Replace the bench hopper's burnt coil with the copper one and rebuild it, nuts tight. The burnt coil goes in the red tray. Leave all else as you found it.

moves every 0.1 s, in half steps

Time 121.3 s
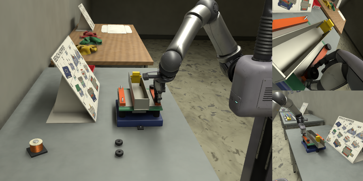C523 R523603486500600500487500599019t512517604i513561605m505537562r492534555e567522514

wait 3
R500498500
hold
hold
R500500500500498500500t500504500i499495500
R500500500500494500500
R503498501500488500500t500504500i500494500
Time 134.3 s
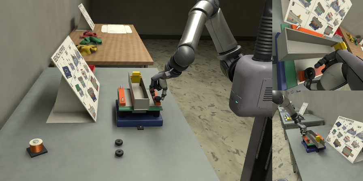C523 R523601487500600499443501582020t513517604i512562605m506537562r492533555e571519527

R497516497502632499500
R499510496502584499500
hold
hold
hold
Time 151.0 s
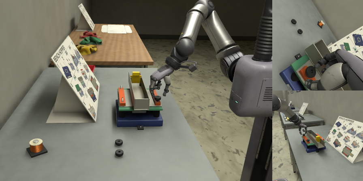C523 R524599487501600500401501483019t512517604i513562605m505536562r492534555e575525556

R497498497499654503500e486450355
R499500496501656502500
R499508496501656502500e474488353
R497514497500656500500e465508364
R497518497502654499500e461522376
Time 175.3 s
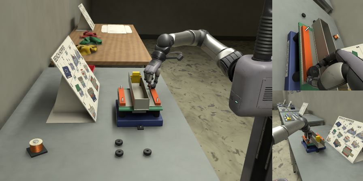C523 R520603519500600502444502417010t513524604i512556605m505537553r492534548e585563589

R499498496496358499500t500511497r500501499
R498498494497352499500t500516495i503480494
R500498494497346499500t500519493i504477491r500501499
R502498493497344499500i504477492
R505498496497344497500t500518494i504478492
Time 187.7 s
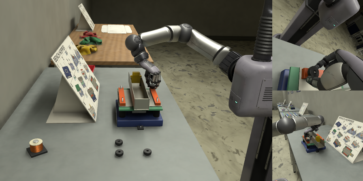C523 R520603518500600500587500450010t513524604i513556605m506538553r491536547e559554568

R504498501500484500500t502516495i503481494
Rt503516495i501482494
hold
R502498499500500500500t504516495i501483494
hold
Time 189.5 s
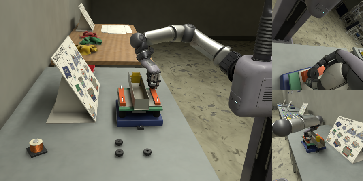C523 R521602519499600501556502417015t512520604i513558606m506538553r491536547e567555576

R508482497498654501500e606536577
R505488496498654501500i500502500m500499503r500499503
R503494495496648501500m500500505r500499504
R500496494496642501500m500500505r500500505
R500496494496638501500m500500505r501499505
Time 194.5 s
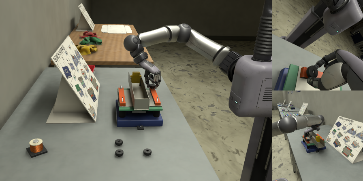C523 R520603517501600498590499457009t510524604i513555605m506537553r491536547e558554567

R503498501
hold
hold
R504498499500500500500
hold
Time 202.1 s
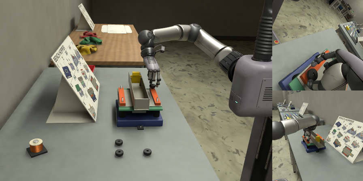C523 R522600519500600502516502401016t509519603i522558605m505537554r491535548e575556582

R503494495496648501500t503498501i495502500m500500505r500499505e584542550
R503496495496642501500t502500501i495503500m500500505r500499504
R502496493496636501500i495502500m500500504r500499504e540524520
R501496496498636501500m500500503e513512508
R499498496499638503500i498501500e487492494
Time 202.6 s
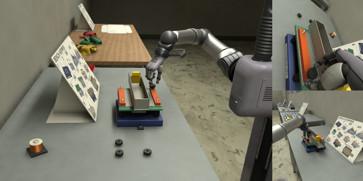C523 R522599518501600501424502435019t512517604i514561605m505537561r491534555e588562589

R497498499499642503500i499501500
R497498497499646503500i499500500e446422453
R497496499499650503500
R497500497501654502500i499499500
R495506497501656504500
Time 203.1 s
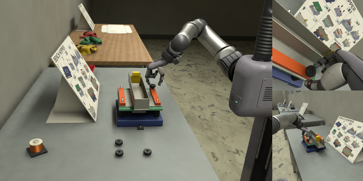C523 R522599519502600499406502534019t512517604i513562605m505537562r491534555e577547579

R492512496503656503500
R493516498503656501500
R495514497503640501500e445454385
R497508497503594501500e468472422
R499502496503548501500
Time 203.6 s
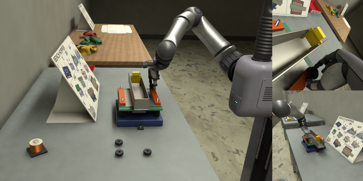C523 R520602518501600500480500598019t512517604i512562605m505537562r491534555e563533555

hold
hold
hold
Rt500502500i500498500
Rt500505500i500495500
Ri500495500
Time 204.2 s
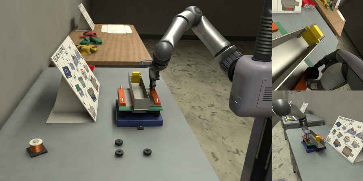C523 R520602518501600500487500599017t512519604i513560605m505537562r491534555e563533553

Rt500505500i500494500
Rt501503499i501496499
Rt503522493i504478492m500500499r500500499
Rt505536482i507465480m500500497r500500497
Rt505538480i507463478
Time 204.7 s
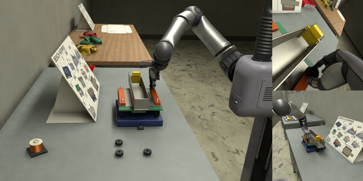C523 R521602518501600500487500599009t513524604i514555605m505537560r491534553e563533553

Ri506464479m500500497
Rt505536481i506465480m500500497r500500498
Rt505533484i506467483r500500498
Rt504529487i505471487m500500497r500500498
Rt504524490i504476490r500501498
R502498499500496500500t503517494i503482494m500500498r500501498
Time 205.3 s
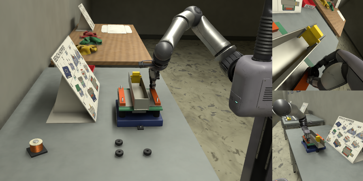C523 R520602518500600500487500599009t512524604i512555605m505537556r491534550e563533553

R504498499500484500500t502513496i502486496m500500498r500501498
R504498499500466500500t502511497i502488497r500501498
R504498499500446500500m500501498
R504498501500428500500t501515496i503485495r500501499e531508549
R504498501498418501500t500519494i503480493
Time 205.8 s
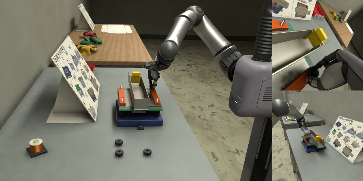C523 R521602518501600500461500592011t514523604i513556605m506538553r491536547e566533557

R502498499498414501500t500521493i504479492
R502498499501414502500t500522492i504478492e540532571
R502498499501414502500
R499498498501414502500t502525490i501475489
R499498498500414500500t505530487i500470485
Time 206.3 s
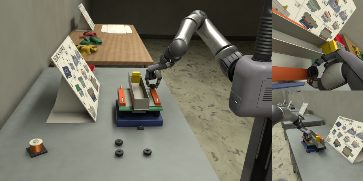C523 R521602519500600500415500552009t511524604i518555605m506538553r491536547e575539572

R499498498500414500500t506531486i500470484
R500498500500414500500t506529487i504472486
R500498500500412500500t503525490i504476490e542582562
R500498500500412500500t502521492i503479492
R499498498500414500500t499517494i503482494
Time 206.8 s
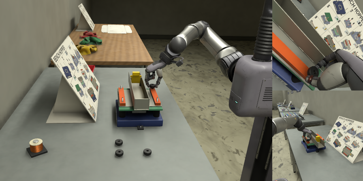C523 R520602519501600500400501492010t515524604i512555605m506538553r491536547e584554585

R499498498501414502500t499514495i503485495
R499498498501414502500t499513496i502487496
R499498498501412502500
R499498498498412501500t499516495i502483494
R499498498500412500500t500521493i503478492
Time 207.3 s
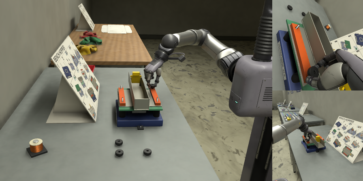C523 R520602519500600500424501435011t514523604i513556605m506538553r491536547e587563589

R499498498500414500500t501523492i504477491
R499498498501414502500i504476491
R501500496498412501500t502524491i500475489
R501500496498412501500t510532485i496468482
R499498496500412500500t512534483i500465480
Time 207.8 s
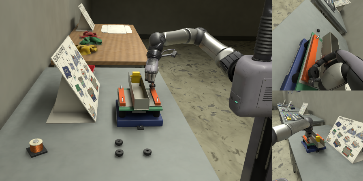C523 R520602518500600500471500404008t507525603i517555605m506538553r491536547e581560587

R497498497501412502500t511531485i504469484
R499500496500412500500t507526490i503476490e442486465
R501500497500412500500t504519494i502482494
R503500497500414500500t500514496i502487496
R504498499500422500500t499510497i500490497
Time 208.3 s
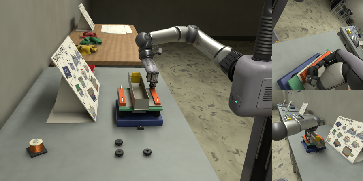C523 R520602518500600500539500408010t516523604i513555605m506538553r491536547e569557579

R504494499500446500500t499507498i501493498
R502490499t499506499i501494499m500500501
Rt499509498i501491498
Rt500515496i503485496r500500501
Rt500516495i503484495
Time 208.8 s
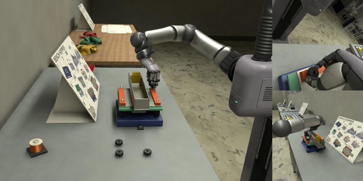C523 R520601518500600500560500420011t514523604i512556606m506538553r491536547e565555575

R501498497r501500500
Rt500514496i501486496m500500499r500500499
hold
Re501508504
Rt501512497i502487496e497518505
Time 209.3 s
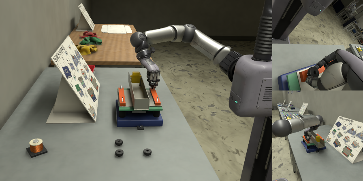C523 R520601518500600500559500420011t513523604i512556606m506538553r491536547e565555575

Rt501511497e496526508
R501492497500502500500i502488497
R502480499500506500500t500511497i502489497
R501472497500514500500t500512497i502488497
R501472497500528500500
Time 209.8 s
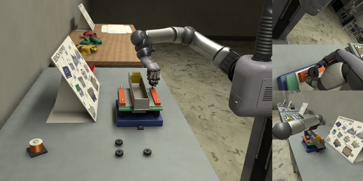C523 R520599518500600500557500418011t513523604i513556606m506538552r491536547e565558576

R501478497500538500500
R502482499500546500500
R502484499500548500500
R502484499500548500500t500510498i501489497
R501484497500548500500
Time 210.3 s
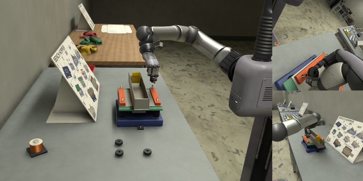C523 R520595518500600500532500405011t513523604i513556606m506538552r491536547e571558581

R501484497500548500500i501490497
R501484497500548500500t501509498i502491498
R501486496500548500500t501507498i501492498m500500501e527514518
R500486494498548501500i501493498m500500502r500500501
R500488494498550501500t501506498i501494498r500499502
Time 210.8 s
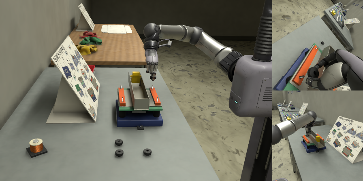C523 R521592518500600500498500400012t512522605i513556606m506538553r491536547e577560585

R498488475500550500500t500509498i501492498
R494490443500550500500t501513497i502487497r500500501
R487492410500548500500t502520494i503481494
R484496387500548500500t502524492i504476491r500501499
R482500377500548500500t502521493i503479492m500500499
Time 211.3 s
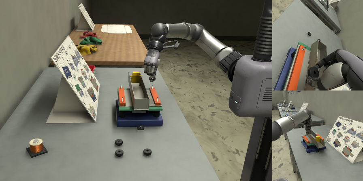C523 R518590506500600500459500409010t512524604i513555606m506538554r491536549e576554582

R483502373500548500500t502517495i503482494e449420422
R482504371499550503500t502514496i503485495r500500499e450416407
R484504370499550503500t501511497i502488497m500500499
R484504370499548503500t501509497i501490497
R484504370498548501500t501509498i501491498
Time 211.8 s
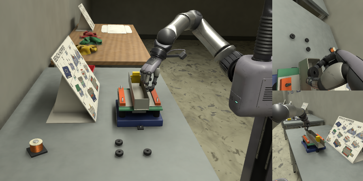C523 R515591482500600500432500426011t512523604i513555606m506538553r491536547e566536561

R483506373500550500500t501508498i501492498e475432348
R482508375500550500500t501512497i501489497e482448344
R484518383499548503500e487466346
R486534395499544503500
R489562417499534503500
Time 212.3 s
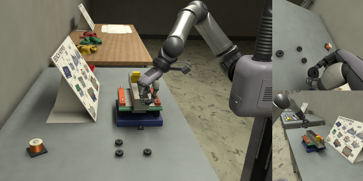C523 R511594455500600500410500457011t512523604i512555606m506538553r491536547e562525530

R492594444
R496614468t502510498e477528423
R499620485500502500500e475534439
R502606493t501510498i501490497e477532451
R503584497
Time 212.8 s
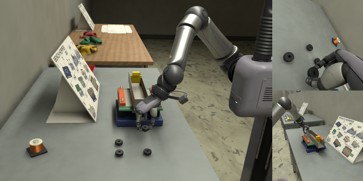C523 R510616447500600500406500465011t513522605i512555606m506538553r491536547e558530513

R502564499
R503552501
R502538499t501512497i502490497
R502522499i502489497
hold
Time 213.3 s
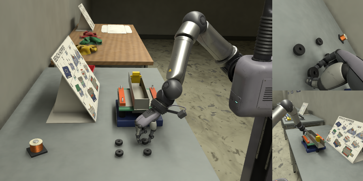C523 R510626447500600500406500465011t513522605i513555605m506538553r491536547e556534508

Rt501514496i502487496
Rt501515496
R500500500i502486496
Rt501515496
hold
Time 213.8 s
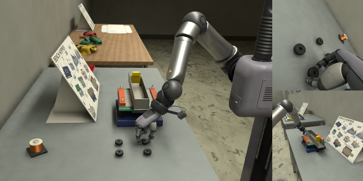C523 R510627447500600500406500465011t512523605i513555605m506538553r491536547e556534508

R501500502
Rt501514496i502487496
hold
Rt501513496
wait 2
Rt501507499i501493499
Rt500500501i500501500
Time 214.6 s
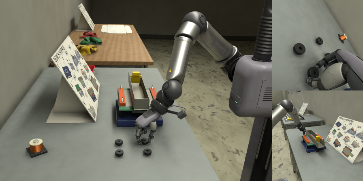C523 R510627447500600500406500465012t512522605i513556606m506538553r491536547e556534508

Rt500499500i500502500
Rt500498500i500503500
Rt500496500i500503500
Rt500493500i500507500m500499502r500499502
Ri499508500m500500505r500499504
Rm500500506r500499504
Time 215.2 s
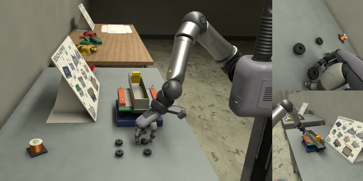C523 R510627447500600500406500465022t512515605i513563606m506537556r491535550e556534508

Rt500499500i499505500m500500505r500499505
Rm500500505r500499504
R500490500500502500500r500499504
R500470500500504500500i500500499
R500438500500508500500i500498500
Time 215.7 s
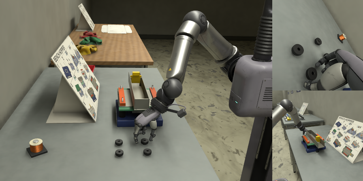C523 R510625447500600500406500466024t512515605i512566605m506537562r491534555e556533508

R502406499500510500500i500497500e521468533
R503384501500512500500e527464542
R502372506500514500500e528464546
R501374523500516500500e532464551
R501382546500516500500
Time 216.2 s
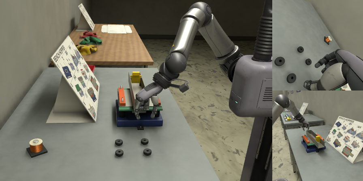C523 R510601449500600500403500476023t512515605i512564605m506537562r491534555e562526517

R500402576500516500500
R500426601500516500500
R500448616500516500500e536482596
R500464620499516498500
R498474608501512497500
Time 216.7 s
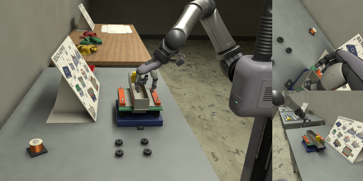C523 R510587471500600499401500487023t512515605i512564605m506537562r491534555e570520535

R500482589502510499500
R501488559502506499500
hold
R501496510
hold
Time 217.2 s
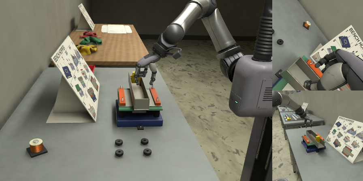C523 R509585481500600500400500490023t512515605i512564605m506537562r491534555e574520544

hold
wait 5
Rt500499500i500501500m500499501
Rt500494500i501507501m499500510r500499504
Rt500485501i503516501m498512530r500501521
R501498497t500479499i504521499m498531539r498523542
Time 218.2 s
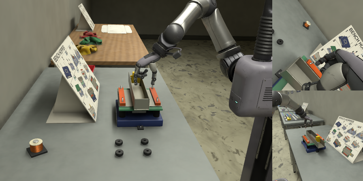C523 R509585481500600500400500490040t512505606i514575607m504540582r492532568e574520544

Rt501480498i505518498m499549532r498546542
Rm500538515r498554525
Rm500524502r500534506
Ri500501500m500511500r500518498
Rm500507500
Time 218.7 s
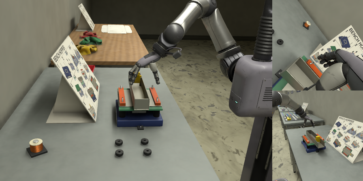C523 R509585481500600500400500490080t513489603i518589604m504588605r489587602e574520544

Rm500503500
R500500500t500506502i500498501m500498500r500497500
R497500516t500508501i500495501m500495500r500494500
R492502539e503510535
R486502572500502500500i500495500m500496500r500496500e509520560
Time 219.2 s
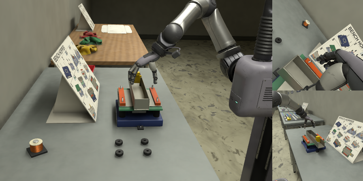C523 R509585485500600500400500490074t513497605i518583606m504585606r489584602e574521546

R480506599t499502500i500499500m500499500
R481518601t500512501i500494501m500496500
R483534583t500499500i500499500m500498500
R489548556t500497500i500500499
R494558532i500502499
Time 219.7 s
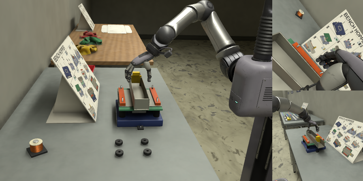C523 R505591503500600500400500491070t513498605i518580605m504582605r489582602e576526559

R498562513e485514507
R501560504i500501500e481512500
R502544499
hold
hold
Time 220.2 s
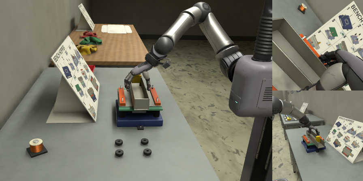C523 R505601504500600500400500491072t512497605i518582605m504582605r489582602e574528560

hold
hold
Rt500504500i500494500m500496500r500495500
hold
Rt500504500i500494500m500496500r500495500
Rt500503500i500494500m500495500r500494500
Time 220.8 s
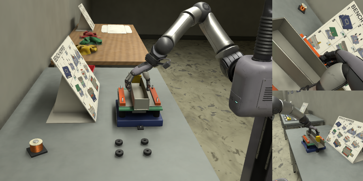C523 R505601504500600500400500491063t513501605i517575605m504578605r489577602e574528559

Rt500503500i500494500m500495500
Rt500503500i500494500m500495500r500495500
Rt500503500i500500501m500495500r500495500
Rt500503500i500501500m500495500r500495500
Rt500503500m500499500r501500500
Rt500504500i500501500r500501500
